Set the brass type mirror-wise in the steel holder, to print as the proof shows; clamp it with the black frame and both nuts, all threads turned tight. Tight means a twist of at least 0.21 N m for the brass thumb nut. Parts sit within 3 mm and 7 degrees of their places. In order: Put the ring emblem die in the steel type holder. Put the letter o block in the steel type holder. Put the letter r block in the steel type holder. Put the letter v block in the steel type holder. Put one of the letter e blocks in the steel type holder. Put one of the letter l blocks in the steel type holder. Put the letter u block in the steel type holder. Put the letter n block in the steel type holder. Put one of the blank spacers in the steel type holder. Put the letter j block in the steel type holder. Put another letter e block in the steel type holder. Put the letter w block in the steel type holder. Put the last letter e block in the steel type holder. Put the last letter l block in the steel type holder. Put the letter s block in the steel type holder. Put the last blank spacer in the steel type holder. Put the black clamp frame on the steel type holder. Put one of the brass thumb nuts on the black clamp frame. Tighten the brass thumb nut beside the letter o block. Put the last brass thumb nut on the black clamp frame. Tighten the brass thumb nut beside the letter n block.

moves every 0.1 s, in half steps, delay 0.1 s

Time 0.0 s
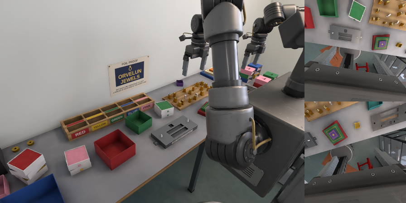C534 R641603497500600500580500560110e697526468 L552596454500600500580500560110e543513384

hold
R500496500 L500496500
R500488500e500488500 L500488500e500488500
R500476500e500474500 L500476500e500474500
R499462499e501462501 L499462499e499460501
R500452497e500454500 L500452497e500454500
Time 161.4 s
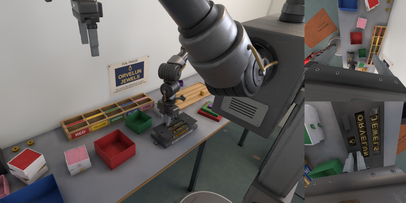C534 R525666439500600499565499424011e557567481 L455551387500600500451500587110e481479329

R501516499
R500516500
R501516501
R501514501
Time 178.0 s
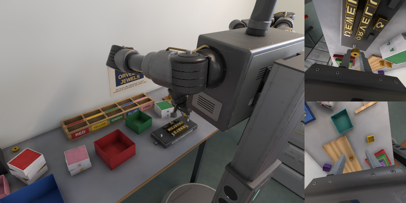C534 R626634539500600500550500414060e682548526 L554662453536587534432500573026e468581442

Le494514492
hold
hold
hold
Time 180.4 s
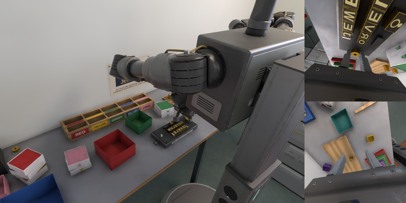C534 R626634538500600500550500414060e682548526 L558669456536587534432500573026e471589441

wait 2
L500500500500544500500
L500500500500588500500e473464490
L501502499500620500500
L499500499500624500500
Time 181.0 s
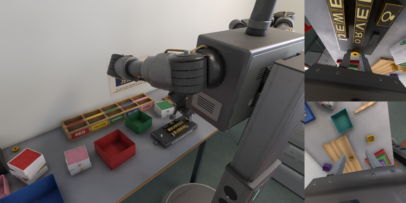C534 R626634538500600500550500414060e682548526 L558669456544587523453500588026e467586439

L499500499501592501500
L499500501501546501500
L499500501
hold
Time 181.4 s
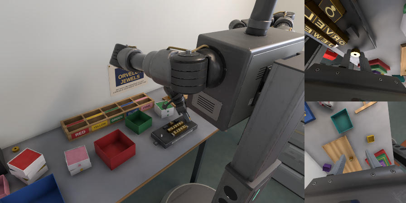C534 R626634539500600500550500414060e682548526 L558669455549587493512501599026e471578445

hold
L499500501500500500510
L499500501500500500507
hold
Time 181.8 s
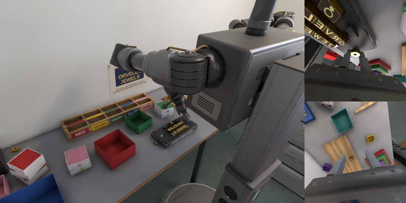C534 R626634538500600500550500414060e682548526 L558669456550587493512501599036e471578445

hold
L501500499501500501500
L500500500501500507500
L500502500504500518500
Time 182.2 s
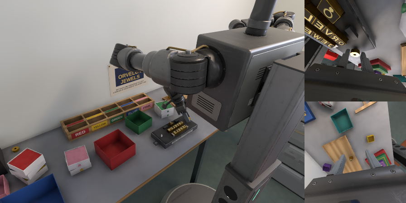C534 R626634538500600500550500414060e682548526 L558669456549587494512500599033e472578446

L500504500505500538500e580456559
L499506499506500554500
L497504500508500564500e648462575
L497502500508500558500e636496553
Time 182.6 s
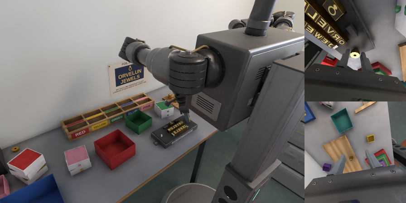C534 R625634538500600500550500414060e682548526 L557670455525597497512500599033e491570458

L499500501507500541500e596512530
L497498500503490523500
L496500499502468510500
L499500499499438504500
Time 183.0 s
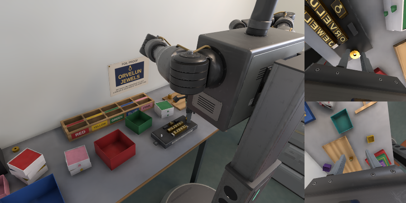C534 R626634538500600500550500414060e682548526 L557670456501600500511500599033e503571462

L500500500499406501500
L500500500500386500500
L500498500500376500500e493514496
L500500497500376500500
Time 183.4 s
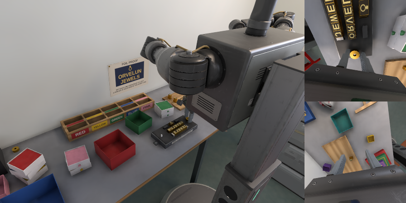C534 R626634538500600500550500414060e682548526 L557670456500600500457500590033e503574461

L500498500500374500500
L500500500500374500500
L500500500500376500500e501494501
L499500499500376500500
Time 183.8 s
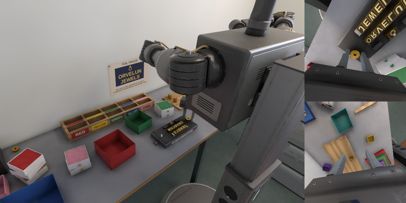C534 R626634538500600500550500414060e682548526 L557670456500600500402500519033e502577460

L500500500501376501500e501498501
L500500497500376500500e497510497
L500500500500374500500e501506499
L500500500500374500500e503492503
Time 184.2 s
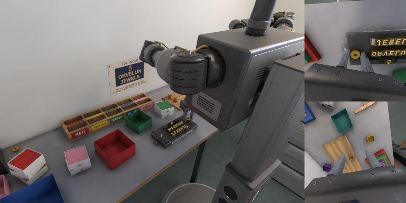C534 R626634538500600500550500414060e682548526 L557670456500600500419500441033e502578460

L500500500500374500500e504486504
L500498500500374500500
L499500499500374500500
L499500499500376500500e501496501
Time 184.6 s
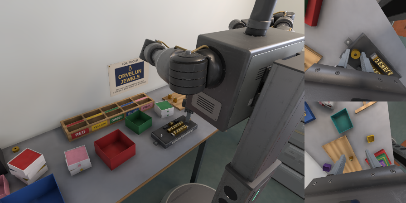C534 R626634538500600500550500414060e682548526 L557670456500600500490500401033e502577460

L500500500500376500500
L500500500500382500500e501496501
L501502499499402499500
L500500500500430500488
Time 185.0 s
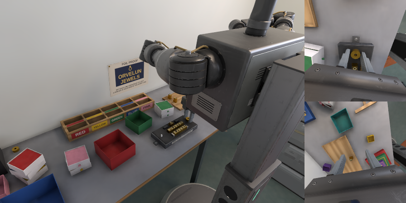C534 R626634538500600500550500414060e682548526 L557670456500600500564500423033e502577460

L500498500500462500500
hold
hold
L499500501500510500500
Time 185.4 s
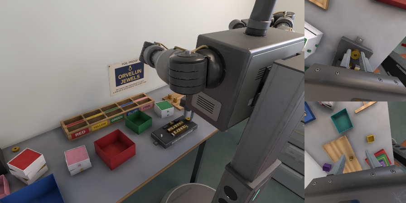C534 R626634538500600500550500414060e682548526 L557670455500600500580500440026e502578460

L499500501500536500494
L499500501500566500500
L499500501500598500500
L499500501500618500500e507474507
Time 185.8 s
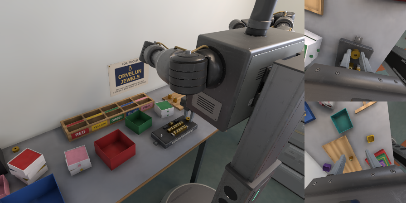C534 R626634538500600500550500414060e682548526 L557670455500600500566500425026e502578460

L499500501500628500500
L499500501500632500500
L499500501500632500500
L499500501500632500500e500500500
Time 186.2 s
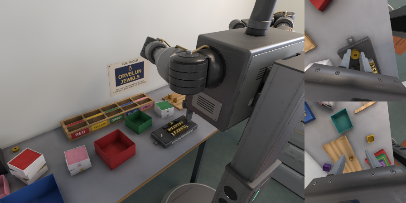C534 R626634538500600500550500414060e682548526 L557670455500600500482500402026e504573462

L499500501500632500500
L499500501500632500500
L499500501500630500500e500500500
L499500501500630500500
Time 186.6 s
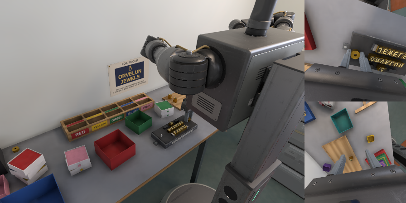C534 R626634538500600500550500414060e682548526 L557670455500600500419500442026e504572462

L499500501500632500500
L499500501500630500500e499506499
L499500501500630500500
L499500501500630500500
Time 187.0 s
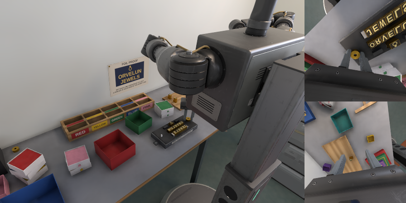C534 R626634538500600500550500414060e682548526 L557670455500600500406500534026e504573462

L499500501500632500500e501494501
L499500501500630500500e493504499
L499500501500630500500
L499500501500630500500e499494501
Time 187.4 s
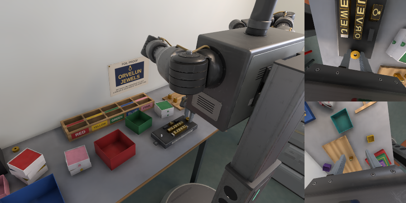C534 R626634538500600500550500414060e682548526 L557670455500600500465500594026e504573462

L499500501500630500500e496504499
L499500501500630500500
L499500501500628500500
L500500500500622500500e496506499
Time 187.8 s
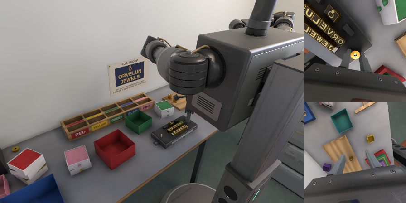C534 R626634538500600500550500414060e682548526 L557670455500600500539500592026e504573462

L500500500500602500500
L499500501500574500500
L499500501500540500500
hold
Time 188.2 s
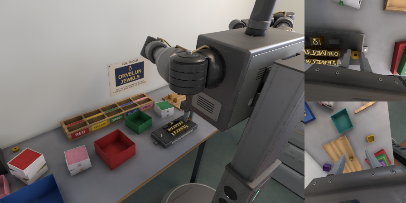C534 R626634538500600500550500414060e682548526 L557670455500600500588500547026e504573462

hold
L499500501500500500500
L499500501500500500510
L499500501500500500507
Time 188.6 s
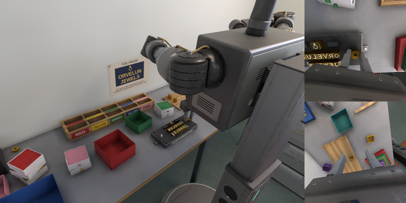C534 R626634538500600500550500414060e682548526 L557670455500600500591500541026e504573462

hold
hold
L500500497500498500500
L500498497500478500500
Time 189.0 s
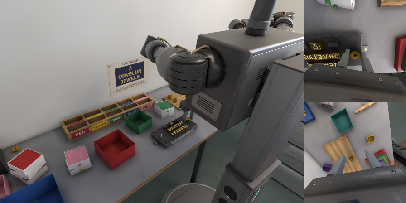C534 R626634538500600500550500414060e682548526 L557670456500600500591500541033e504573462

L501500499500452500500
L500500500500416500500
L500500500500392500500
L500500500500374500500
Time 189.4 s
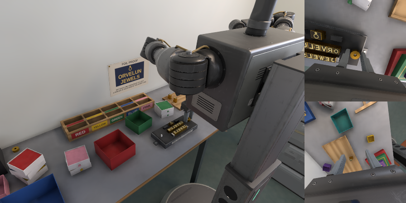C534 R626634538500600500550500414060e682548526 L557670456500600500570500572033e503574461

L500500500500370500500
L499500499500370500500e497498500
L499500499500370500500
L500498500500370500500
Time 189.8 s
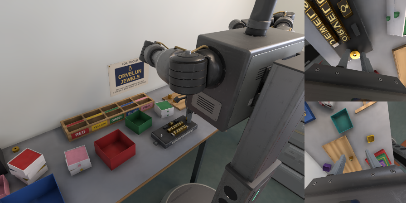C534 R626634538500600500550500414060e682548526 L557670456500600500491500600033e502577460

L501500499500370500500e500502500
L500500500500368500500e503490503
L500500500500370500500
L501500499500370500500e497510497
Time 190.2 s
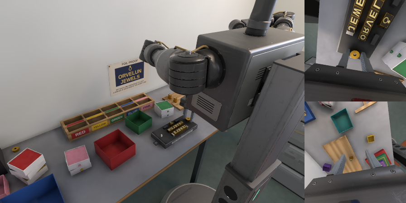C534 R626634538500600500550500414060e682548526 L557670456500600500413500549033e502577460

L500500497500370500500e504496501
L500500500500370500500
L499500501500368500500e501504499
L500500500500370500500e504496501
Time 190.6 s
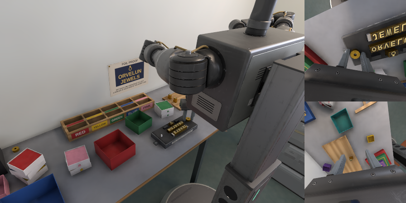C534 R626634538500600500550500414060e682548526 L557670456500600500406500466033e502578460

L499498499500368500500
L500498500500370500500e500500500
L500500500500370500500e501496501
L500500500500370500500e506492503
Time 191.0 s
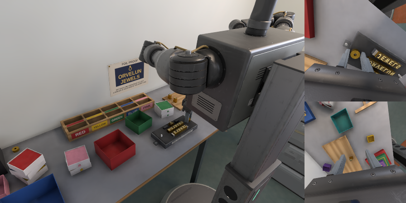C534 R626634538500600500550500414060e682548526 L557670456500600500456500410033e502577460

L499500499500370500500
L499500499500368500500e497510497
L500500500500370500500e503492503
L500500500500388500500
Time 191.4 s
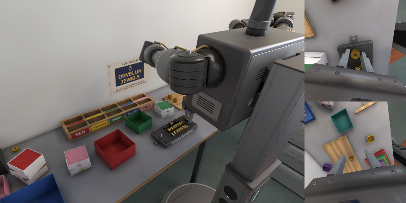C534 R626634538500600500550500414060e682548526 L557670456500600500540500408033e502578460

L500500500500410500488
L501500499499446499500
L500500500499476499500
L499500501500494500500
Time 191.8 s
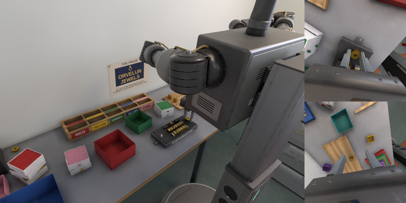C534 R626634538500600500550500414060e682548526 L557670455500600500580500441027e502578460

L499500501500500500500
L499500501500522500494
L499500501500548500500e504484504
L499500501500584500500
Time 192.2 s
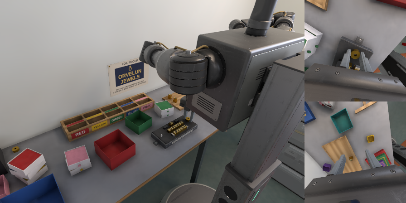C534 R626634538500600500550500414060e682548526 L557670455500600500576500435027e502578460

L499500501500610500500
L499500501500628500500
L499500501500630500500
L499500501500632500500e501494501
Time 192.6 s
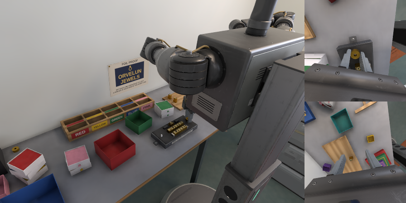C534 R626634538500600500550500414060e682548526 L557670455500600500516500401027e503574461

L499500501500632500500
L499500501500634500500
L499500501500632500500e500502500
L499500501500632500500
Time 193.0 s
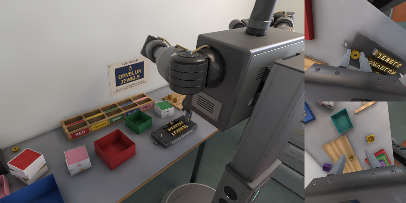C534 R626634538500600500550500414060e682548526 L557670455500600499435500424027e504572462

L499500501501632499500
L499500501501632499500e499502499
L499500501501630499500e493512496
L499500501500630500500
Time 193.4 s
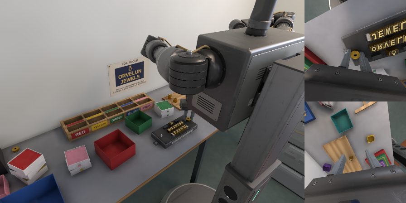C534 R626634538500600500550500414060e682548526 L557670455500600499400500501027e504572462

L499500501501630499500
L499500501501630499500e500498500
L499500501500630500500
L499500501500630500500
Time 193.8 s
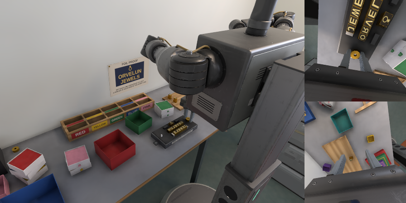C534 R626634538500600500550500414060e682548526 L557670455500600500436500577027e504572462

L499500501500630500500e499506499
L499500501500630500500
L499500501500630500500
L499500501500628500500e499504499
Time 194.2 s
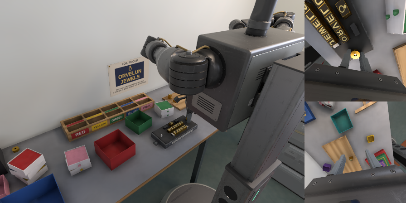C534 R626634538500600500550500414060e682548526 L557670455500600500516500599027e504573462

L499500501500630500500
L499500501500612500500
L499500501500590500500
L499500501500556500500
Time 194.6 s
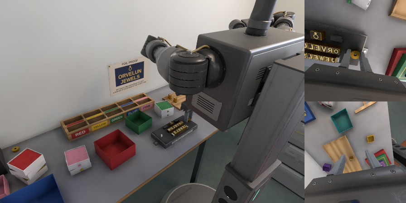C534 R626634538500600500550500414060e682548526 L557670455500600500585500553027e505572462

L499500501500526500500
hold
hold
L499500501500498500510
L499500501500498500507
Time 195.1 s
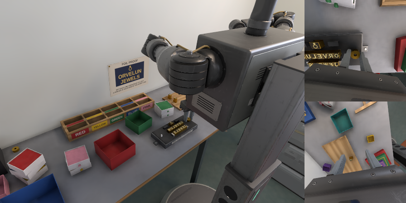C534 R626634538500600500550500414060e682548526 L557670455500600500591500542027e505571462

hold
hold
hold
L500500497500478500500
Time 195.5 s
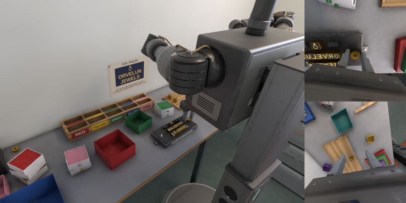C534 R626634539500600500550500414060e682548526 L557670456500600500590500543034e505571462

L500500497500452500500
L501500499500418500500
L500500500500392500500
L500500500500376500500
